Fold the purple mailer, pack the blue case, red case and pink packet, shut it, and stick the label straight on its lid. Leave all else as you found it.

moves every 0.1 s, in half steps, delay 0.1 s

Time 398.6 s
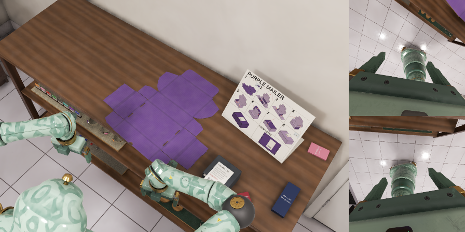C556 R495835382500600499594500466110e552759344 L415819418500600500594500466110e345775405

hold
R500492500 L501492498e498474501
R500478500e496468499 L501478498e493430502
R499464498e492448498 L500462500e494404500
R499460498e492444498 L498458499e496406499
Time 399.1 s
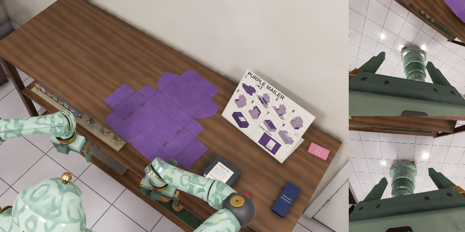C556 R495831382500600499594500466110e552753344 L415815418500600500594500466110e344763405

R500468500e494456498 L498468499e499426498
Re495476503 Le501452498
R500496500
hold
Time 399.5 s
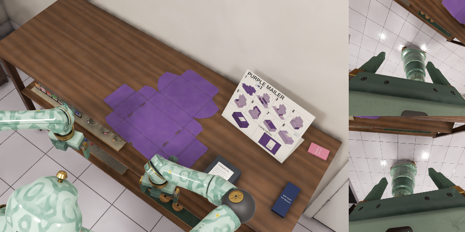C556 R495827383500600499594500466110e550747344 L415811418500600500594500466110e344752405

hold
hold
R501470498
R500444500
R500432500
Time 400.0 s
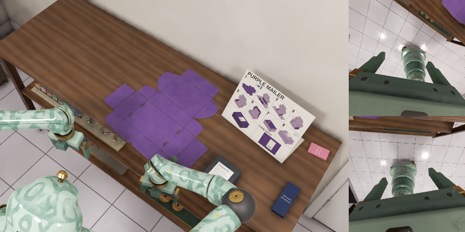C556 R496823382500600500594500466110e551743343 L415811418500600500594500466110e344752405

R498436499
R498458499
hold
hold
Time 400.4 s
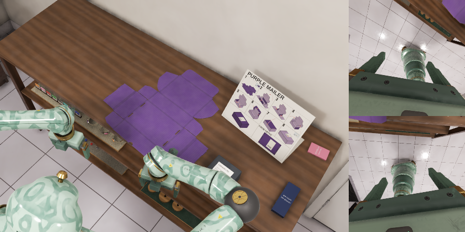C556 R495812382500600500594500466110e551738341 L415811418500600500594500466110e344752405

hold
R501500498
B501502499
B504505498
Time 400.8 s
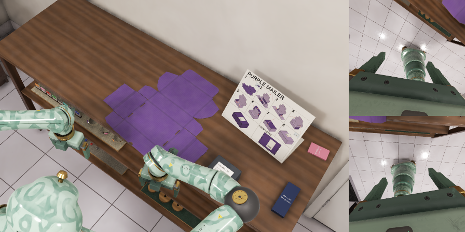C556 R495812382500600499594500466110e551738342 L415811418500600500594500466110e344752405

B507508496
B509511494
B512515492
B514518491
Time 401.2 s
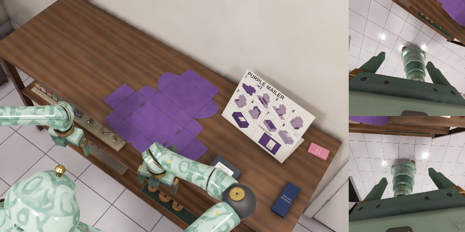C556 R494812386500600500594500465110e549738345 L414811424500600500594500465110e343752412

B517521490
B519524488
B521527486
B523529485
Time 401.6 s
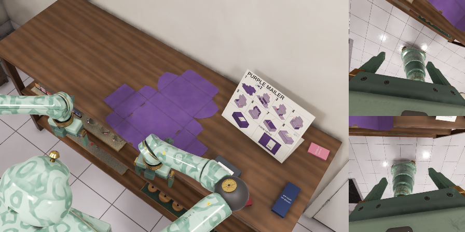C556 R490812395500600499592500462110e543738351 L412811435500600500592500462110e340752425

B525531485
B527533484
B528535483
B529536482
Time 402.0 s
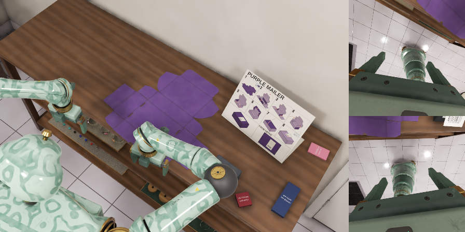C556 R485812407500600499590500457110e536738361 L409811451500600500590500457110e337752444

B529536481
B530537481
L501498498 B530537482
B530537482
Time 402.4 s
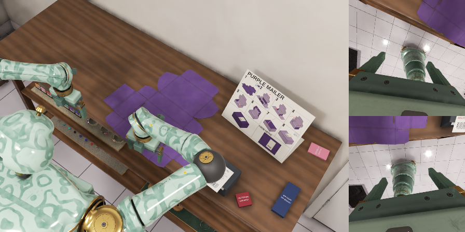C556 R480812421500600500588500452110e529738372 L407811469500600500588500452110e334752466

B529537481
B529537481
B528535482
B527533484
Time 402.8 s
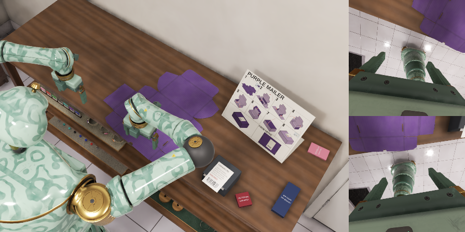C556 R476812435500600499585500448110e522738383 L405811487500600500585500448110e333752488

B526532485
B524530485
B522527486
B520525487
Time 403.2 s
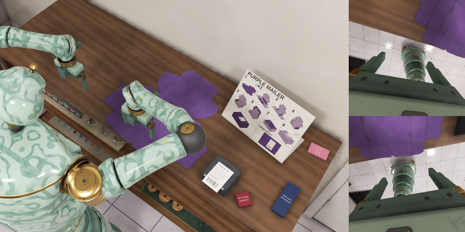C556 R473812447500600499583500444110e517738393 L405811502500600500583500444110e333752506

B518523489
B516520490
B513516492
B510513493
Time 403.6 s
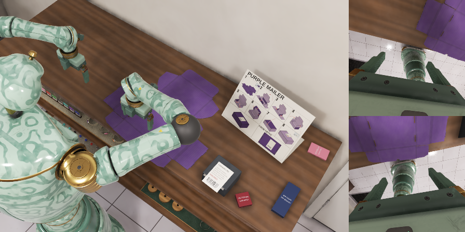C556 R472812455500600499581500442110e514738400 L405811512500600500581500442110e333752518

B508510495
B505506497
hold
hold
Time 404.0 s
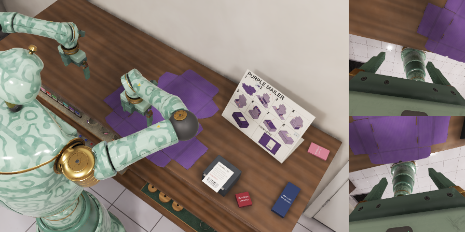C556 R472813458500600499581500441110e513738402 L405811515500600500581500441110e333752522

hold
hold
R494500500499502502500
R486502498498506508500
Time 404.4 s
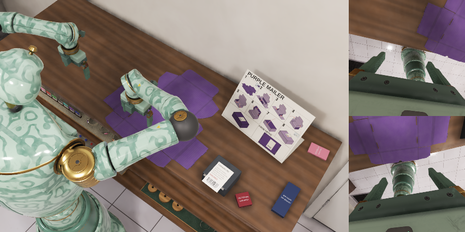C556 R471812457499600499580500440110e513738402 L405811515500600500581500441110e333752522

R479502494496510513500
R469504493497516518500e503508497
R458502493495520524500e503510497
R448500492491524529500e502512499
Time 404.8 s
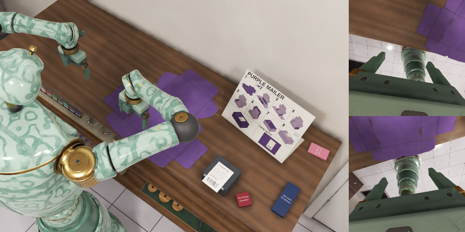C556 R465813456487599497573508432110e514741402 L405811515500600500581500441110e333752522

R442496493488530534500e502518499
R435492495486536540500e506528494
R428486497482542545500e507530492
R425476500477548547500e504530495
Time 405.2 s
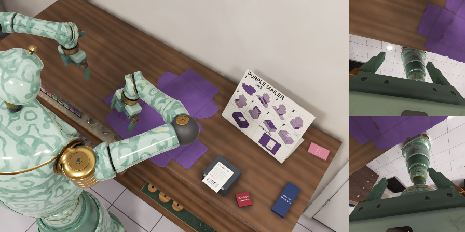C556 R452812455459591494550517415110e515746401 L405811515500600500581500441110e333752522

R422464508472552552500e504532493
R423456514468556557500e505536489
R430448523463560560500e504540489
R441436534456564562500e505538485
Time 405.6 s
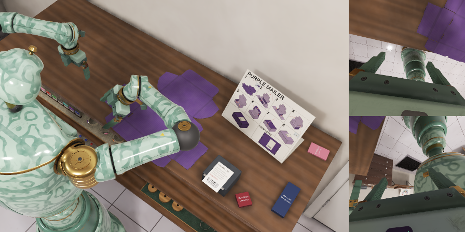C556 R434801459423563500501502400110e515752400 L405811515500600500581500441110e333752522

R452430546449566566500e502544486
R467426561441568570500e502546486
R487426576434570574500e500548485
R510432591428574578500e498550485
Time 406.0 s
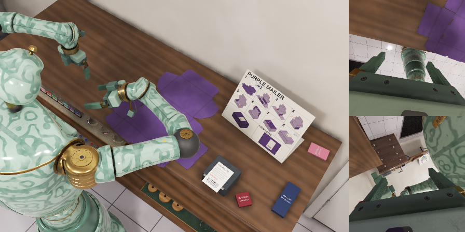C556 R429786473406524525466450420110e516761398 L405811515500600500581500441110e333752522

R534444609421578580500
R559466621412580584500
R580494623408582589500
R592526616408582589500
